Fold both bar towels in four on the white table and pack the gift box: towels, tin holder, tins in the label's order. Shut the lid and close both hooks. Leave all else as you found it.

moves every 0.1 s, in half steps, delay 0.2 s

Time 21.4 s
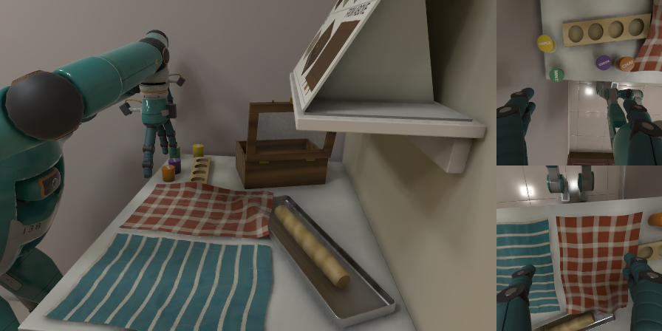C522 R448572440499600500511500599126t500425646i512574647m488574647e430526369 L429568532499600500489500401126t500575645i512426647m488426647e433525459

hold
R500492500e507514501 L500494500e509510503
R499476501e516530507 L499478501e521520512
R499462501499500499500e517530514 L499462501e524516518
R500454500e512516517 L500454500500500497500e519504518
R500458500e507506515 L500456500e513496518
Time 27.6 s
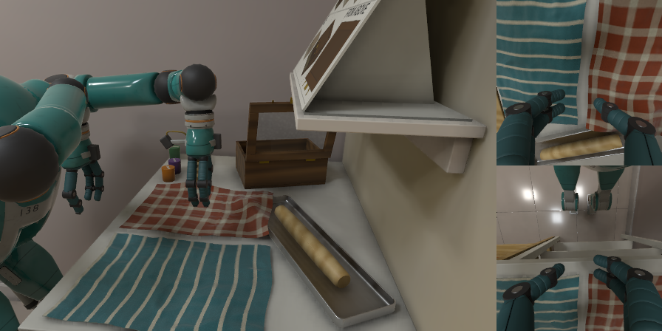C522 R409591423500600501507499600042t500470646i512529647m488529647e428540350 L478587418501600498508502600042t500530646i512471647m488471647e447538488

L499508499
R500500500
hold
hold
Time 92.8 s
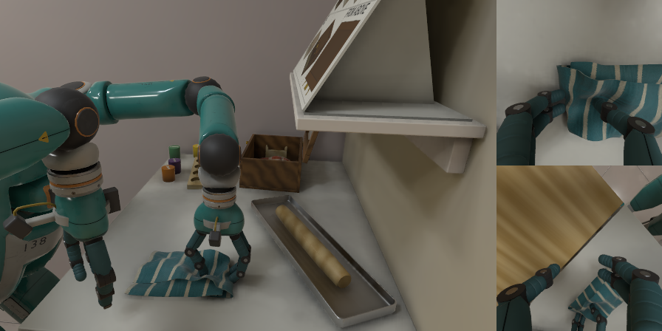C522 R447583348500600500436500577056t500463645i512536647m488535646e413529282 L489607386500600500400500505038t500528645i512472646m488474647e474538459

Lt500495500i500505500m500505500
Lt500495500i500505500m500505500
Lt500495500m500505500
Lt500495500i500505500m500505500
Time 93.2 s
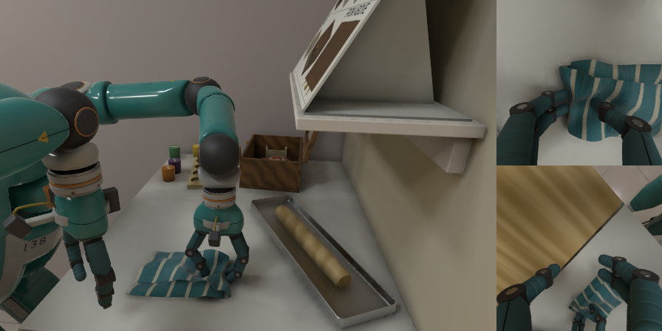C522 R447583348500600500436500577056t500463645i512536647m488535646e413529282 L489607386499600500400500505028t500524646i512478646m488479647e474538459

Lt500499500i500505500m500505500
Li500505500m500505500
Lt500501500i500505500m500505500
Li500506500m500506500
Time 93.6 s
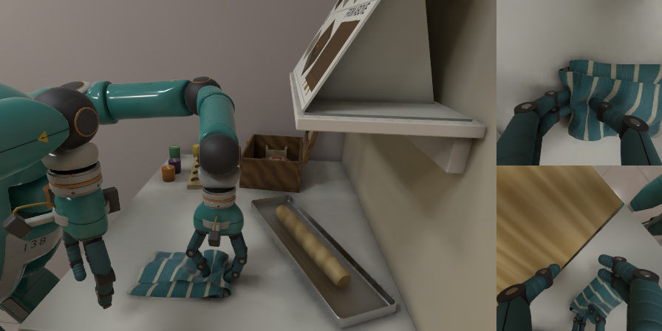C522 R447583348500600500436500577056t500463645i512536647m488535646e413529282 L489607386500600500400500505023t500523646i512482647m488484647e474538459

Li500506500m500506500
Li500506500m500506500
Li500506499m500506499
Li500506499m500507499
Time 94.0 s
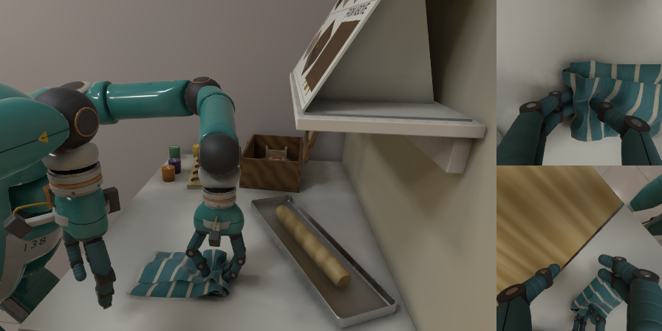C522 R447583348500600500436500577056t500463645i512536647m488535646e413529282 L489607386500600500400500505019t500524645i512487647m488489647e474538459

Li500506499m500507499
L500502503i500506500m500506499
L500496503i500506500m500507499
L499490501i500506500m500507499
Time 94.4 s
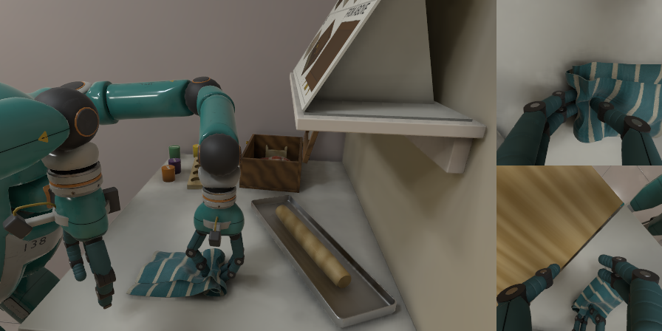C522 R447583348500600500436500577056t500463645i512536647m488535646e413529282 L489607386500600500400500505016t500525646i512491647m488493648e474538459

L500484500i500507499
L500482500t500495499i500504498m500505498
L500482500t500486496i500510495m500510495
L500488500t500478491i500514492m500515491
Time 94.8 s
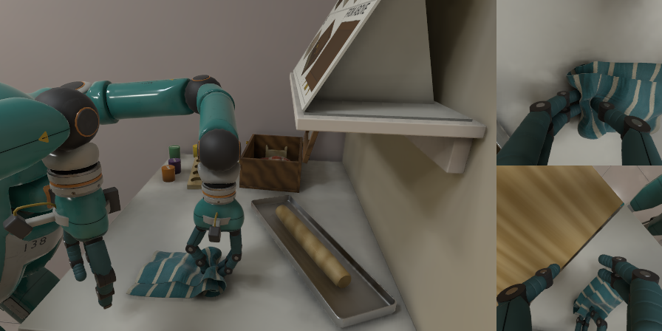C522 R447583348500600500436500577056t500463645i512536647m488535646e413529282 L489603386500600500400500505009t500523646i512497646m488498647e474537459

Lt500478490i500515492m500516491e499492499
Lt500480491m500515492
hold
Li500514493
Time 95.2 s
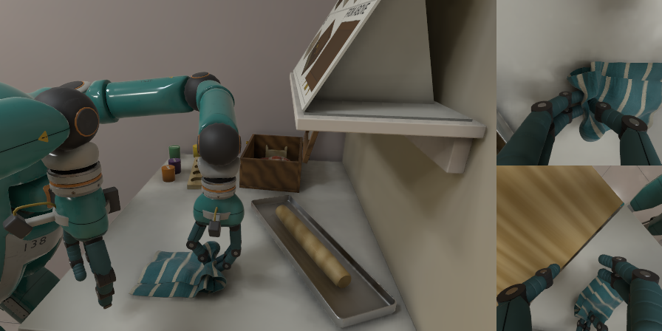C522 R447583348500600500436500577056t500463645i512536647m488535646e413529282 L489602386500600500400500505002t500519644i512500645m488501645e473535459

L500498500
L499482507500506500500
L496456516501514499500
L495428526501526496500
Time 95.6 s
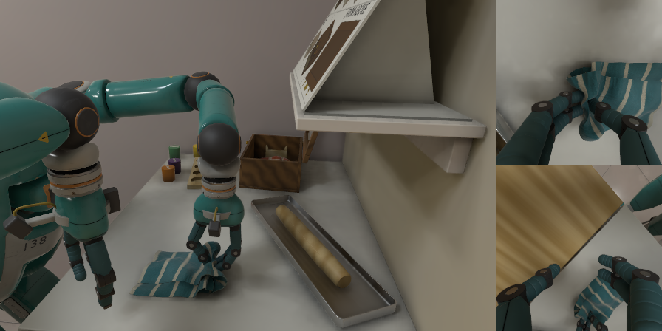C522 R447583348500600500436500577056t500463645i512536647m488535646e413529282 L489601387500600500400500507002t500519644i512500645m488501646e473535460

L490408533501534496500e492446531
L491398538503538497500e486440534
L492394540504540496500
L498402551504544496500
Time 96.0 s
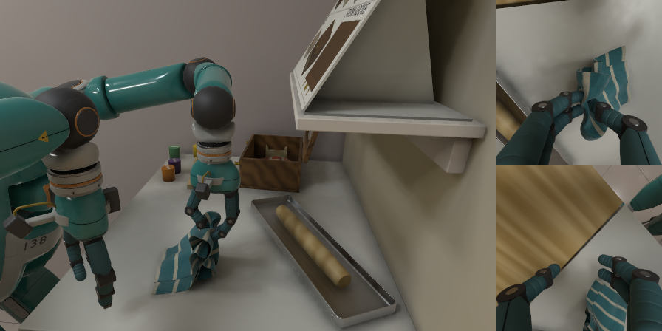C522 R447584348500600500436500577056t500463645i512536647m488535646e413529282 L487580395503600501406502533002t500519644i512500645m488501645e472524466

L505410564504550496500
L518432582504556496500
L531452597504560493500e481486582
L537470608504562493500e477494592
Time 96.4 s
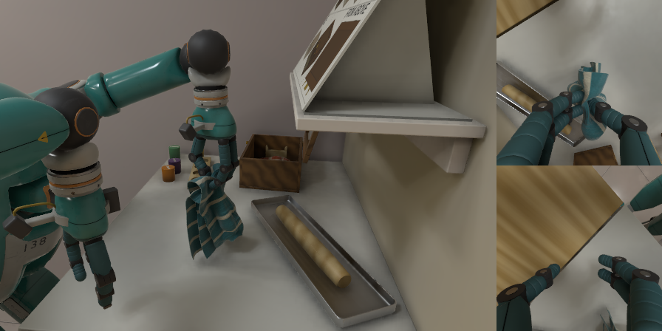C522 R447583348500600500436500577056t500463645i512536647m488535646e413529282 L489562410507600502425504566002t500519644i512500645m488501645e468517478

L541478613504562493500
L542486614506560494500
L542490614506558494500
L540492614506554494500
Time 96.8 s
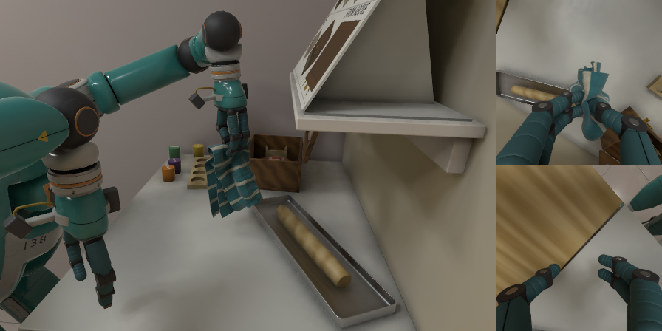C522 R447583348500600500436500577056t500463645i512536647m488535646e413529282 L497558431512599501456504590001t500519644i512500645m488501645e463518498

L535496616504546496500e456512577
L537500617504542496500e451510573
L537502617504540496500e454510561
L538506613503534497500e460510550
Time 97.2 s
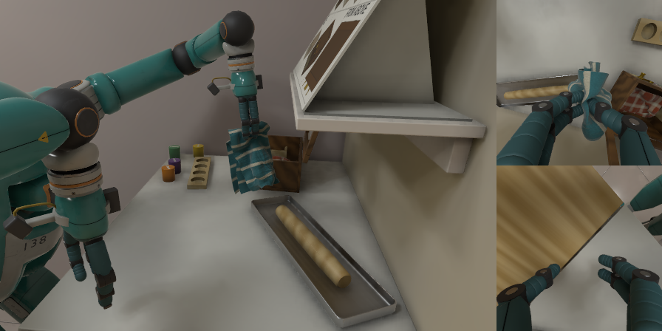C522 R447583348500600500436500577056t500463645i512536647m488535646e413529282 L504557457515599499491502600001t500519644i512500645m488501645e453521515

L540512611501528501500
L539516603500518503500
L536522591500510506500
L536524583500504506500
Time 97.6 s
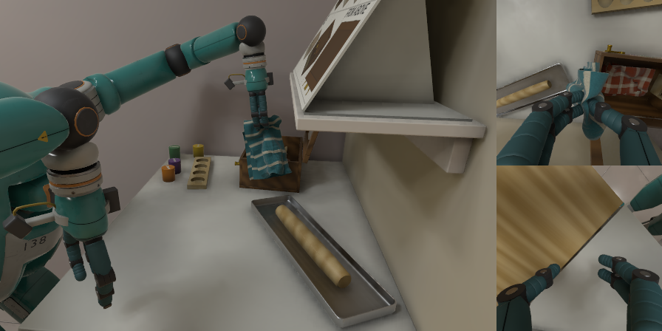C522 R447583348500600500436500577056t500463645i512536647m488535646e413529282 L512560481513599497511502599001t500519644i512500645m488501645e446523524

L536526580499502507500
L532534576499500507500
L526542568499500507500
L520550556500500506500e504508499
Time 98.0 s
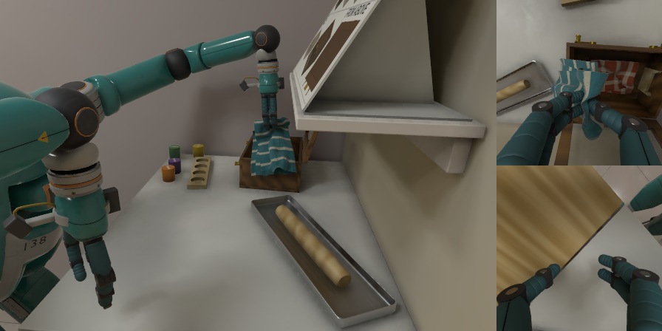C522 R447583348500600500436500577056t500463645i512536647m488535646e413529282 L520567500506600495513504599001t500519644i512500645m488501645e446527524

L515554548499500504500e500514503
L510552544499500504500e500516503
L509556542499500504500
L508552541500500503500
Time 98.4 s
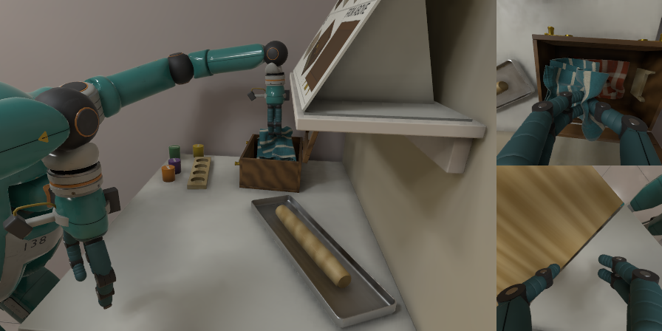C522 R447583348500600500436500577056t500463645i512536647m488535646e413529282 L522577510502600494513506599001t500519644i512500645m488501645e448530524

L508552541503500503500
L506548540504500501500
L506546540506500500500
L506544540506500500500
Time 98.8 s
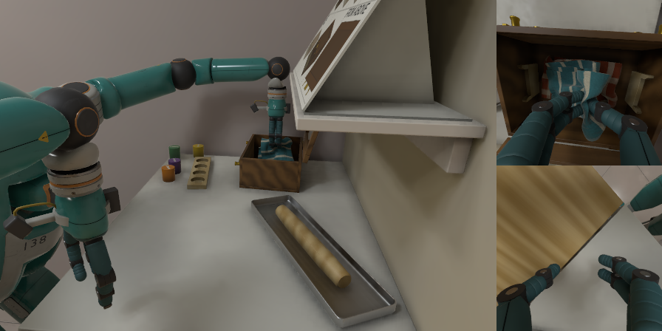C522 R447583348500600500436500577056t500463645i512536647m488535646e413529282 L523588519500600495513505599001t500519644i512500645m488501645e449534524

L508544538506500500500
L505540535506500500500
L505534530
L503524520503500500500
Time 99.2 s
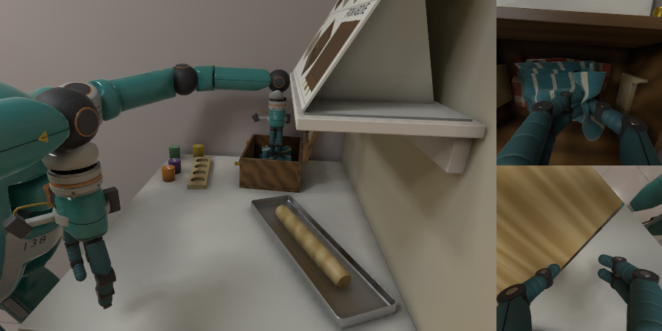C522 R447583348500600500436500577056t500463645i512536647m488535646e413529282 L525598528500600499513501599001t500519644i512500645m488501645e450538524

hold
hold
L500498503507500498500
L500498506513500498500t500487495i500505496m500505496
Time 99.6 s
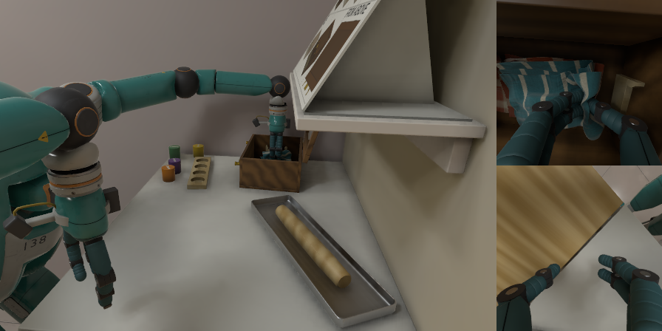C522 R447583348500600500436500577056t500463645i512536647m488535646e413529282 L525600529500600500513500599001t500519644i512500645m488501645e451539524

L502498510520500497500t500509501i500479503m500478503
L503498511524500495500t500530502i500455503m500456503
L502496513527500495500t500534502i500450502m500450502
L502496516527500495500t500529500i500463499
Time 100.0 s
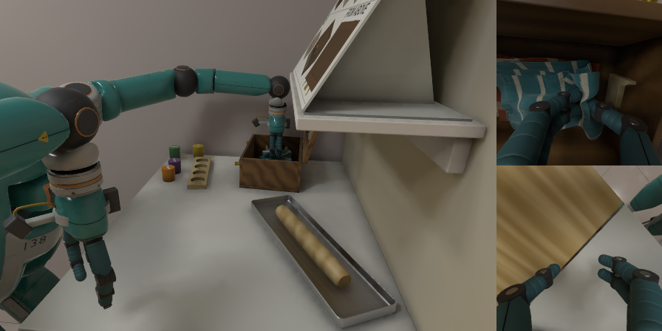C522 R447583348500600500436500577056t500463645i512536647m488535646e413529282 L525599532502599516512484598040t500533646i512475649m488477649e450538524

L502494518525500497500t500518498i500480497m500479497
L500492520523500497500t500518498i500492498m500491498
Re500502500 L499476510514500500500e499484499
L499456504506498500500t500513499e497480497
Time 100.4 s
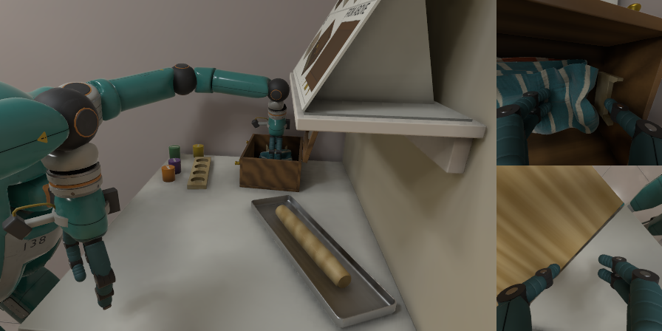C522 R447583348500600500436500577056t500463645i512536647m488535646e413529282 L526598534504595531513468594082t500547646i512448647m488449647e449537525

L496444499497498500500t500512499e496476499
L493438496489496500500t500511499e496480501
L489436492484488499500e492480503
L481442487483480500500t500503499
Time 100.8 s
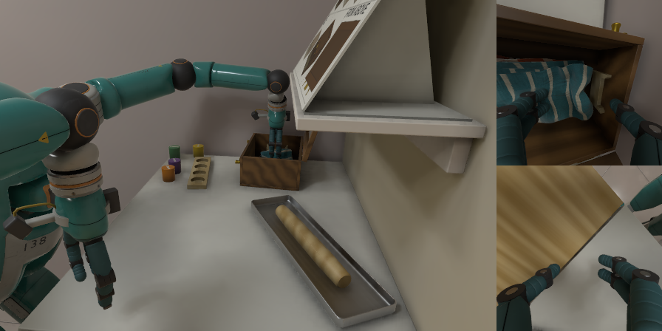C522 R447583348500600500436500577056t500463645i512536647m488535646e413529282 L525587534504595530511470595093t500557645i512447646m488448647e448532524

L473458485484470499500t500495500
L469478486489462497500t500493501
L459492485491450494500t500494501
L450498482491438494500
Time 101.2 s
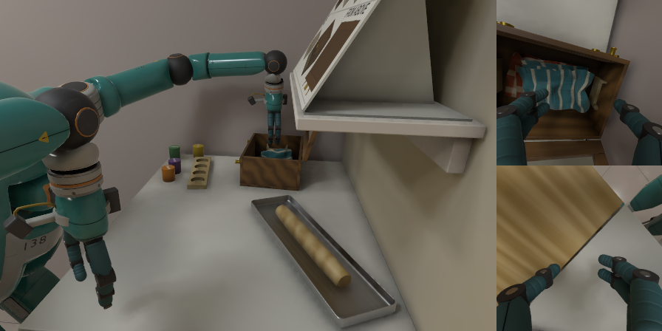C522 R447583348500600500436500577056t500463645i512536647m488535646e413529282 L519579531501598520490480597093t500558645i512447646m488448647e445529526

L445502482491432494500
L445502482490430496500
L445502482489428494500
L442502482490428493500
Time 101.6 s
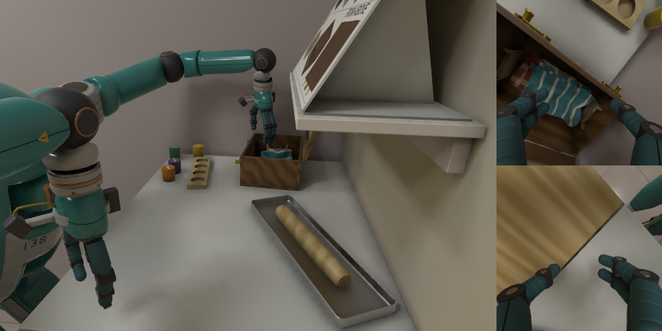C522 R447583348500600500436500577056t500463645i512536647m488535646e413529282 L508579527498599515445487582090t500555645i512447646m488448647e437528532

L442502482490430493500
L442502482489430494500
L438504481489428494500
L432508478491430494500
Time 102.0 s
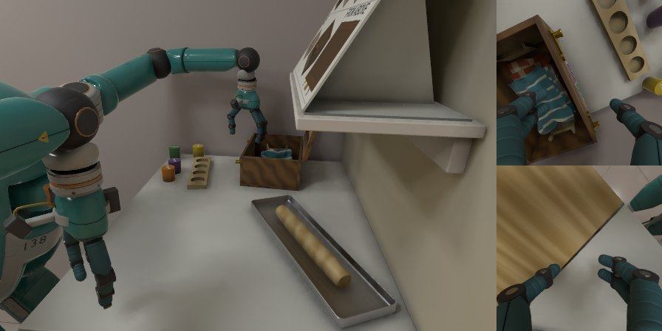C522 R447583348500600500436500577056t500463645i512536647m488535646e413529282 L496579522499600507410496544090t500554645i512447646m488448647e425526538

L418520473491438494500
L405534469491448497500e414494519
L402544469494470500500e415496515
L411548469497490500500e428494508
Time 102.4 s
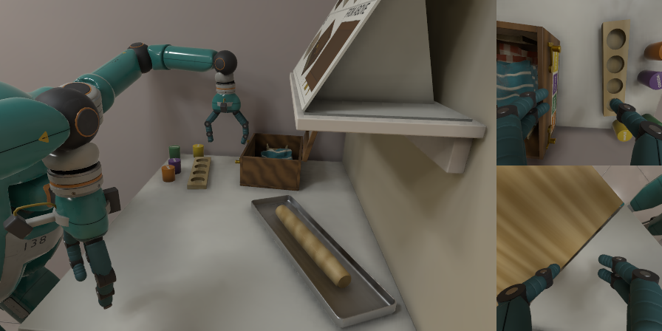C522 R447584348500600500436500577056t500463645i512536647m488535646e413529282 L476585516502600501400502497090t500554645i512447646m488448647e408523543

L430540477
L456526485
L477514492
L490506496
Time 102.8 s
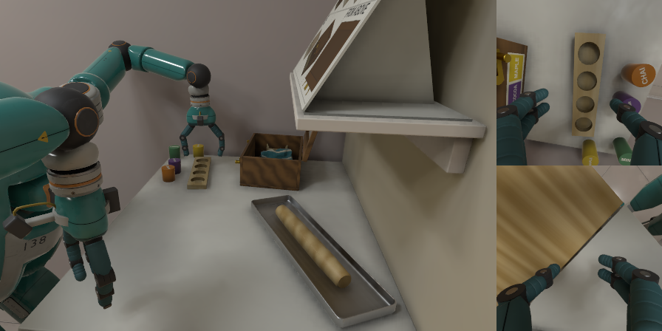C522 R447583348500600500436500577056t500463645i512536647m488535646e413529282 L463592511503600500400503495090t500554645i512447646m488448647e396522543

hold
L500502500
hold
hold
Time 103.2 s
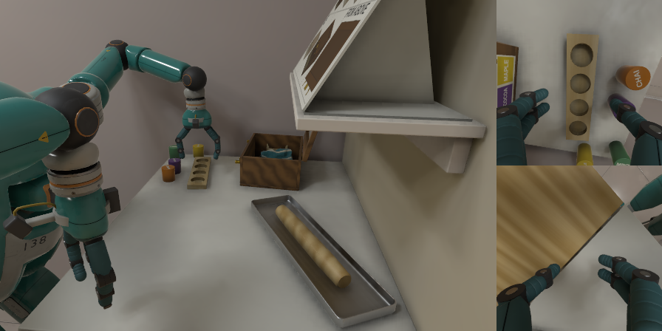C522 R447583348500600500436500577056t500463645i512536647m488535646e413529282 L462593511502600500400502495090t500554645i512447646m488448647e395521543

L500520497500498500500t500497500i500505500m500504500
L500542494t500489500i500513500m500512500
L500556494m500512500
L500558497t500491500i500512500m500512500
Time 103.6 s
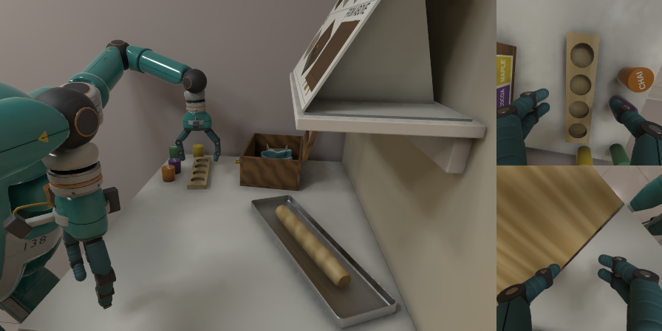C522 R447583348500600500436500577056t500463645i512536647m488535646e413529282 L463599510502600500400502494078t500549645i512454646m488454647e397521543

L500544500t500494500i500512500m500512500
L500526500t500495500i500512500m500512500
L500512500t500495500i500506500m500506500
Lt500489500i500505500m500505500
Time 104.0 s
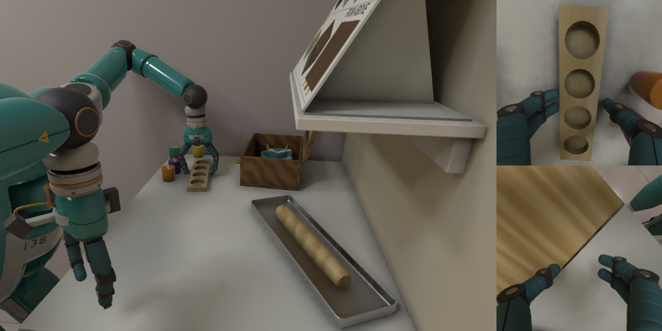C522 R447583348500600500436500577056t500463645i512536647m488535646e413529282 L463607510502600500400502494057t500541645i512467647m488467647e400522543

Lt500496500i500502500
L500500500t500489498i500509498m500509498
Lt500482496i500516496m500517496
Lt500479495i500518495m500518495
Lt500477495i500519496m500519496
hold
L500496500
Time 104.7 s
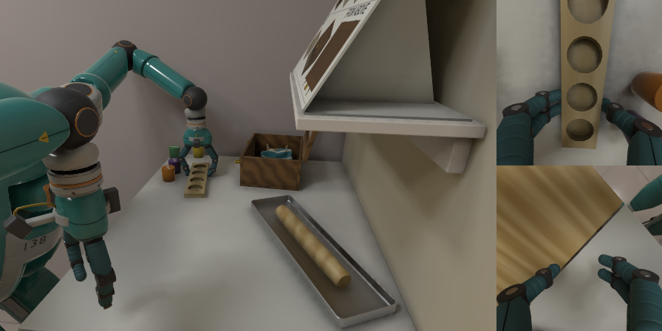C522 R447583348500600500436500577056t500463645i512536647m488535646e413529282 L463607510502600500400502495052t500538645i512469646m488469646e400522543

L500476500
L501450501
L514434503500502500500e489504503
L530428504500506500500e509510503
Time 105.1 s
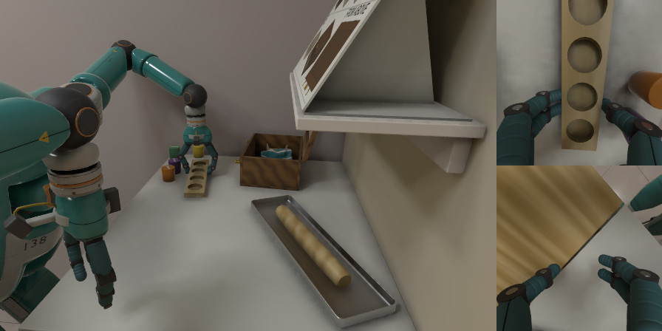C522 R447583348500600500436500577056t500463645i512536647m488535646e413529282 L463602510502600500400502494052t500538645i512469647m488469647e398521543

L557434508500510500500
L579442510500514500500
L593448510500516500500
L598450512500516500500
